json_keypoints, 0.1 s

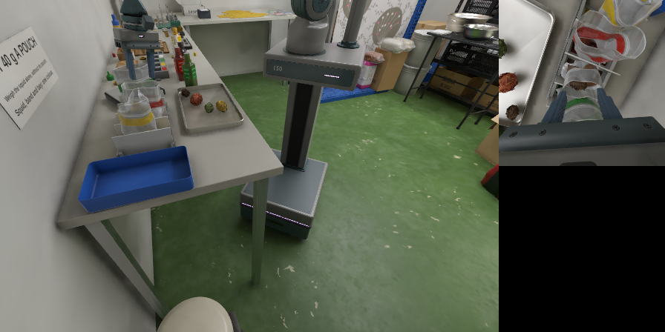R 507 -400 984, 18 -4 -98, 93 -32 19, 50. Base. Camera 1029 191 1236, -69 -30 -66, -40 92 0
{"arm": {"points": [484.7, -395.2, 1101.9, 474.3, -388.7, 977.5, 539.2, -410.7, 990.5]}, "base": [0.0, 0.0, 0.000]}

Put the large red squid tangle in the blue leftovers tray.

{"arm": {"points": [485.1, -395.4, 1101.5, 474.7, -388.9, 977.1, 539.7, -410.9, 990.1]}}
